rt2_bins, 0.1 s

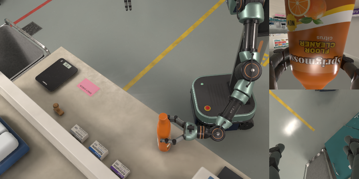R 656 -237 182, 0 0 -100, 0 100 0, 126, tips 0 -72 146, 12 71 147, -12 71 147. L 516 686 136, 98 -19 0, 19 98 0, 91, tips 0 58 147, 12 -51 147, -12 -51 147. Camera 562 1378 1378, 5 -60 -80, -99 4 -10

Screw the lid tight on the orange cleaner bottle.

0 128 128 128 128 128 128 40 128 129 128 128 127 128 128 127 128 135 119 133 128 129 121 102 128 126 127 128 128 128 128 128 128
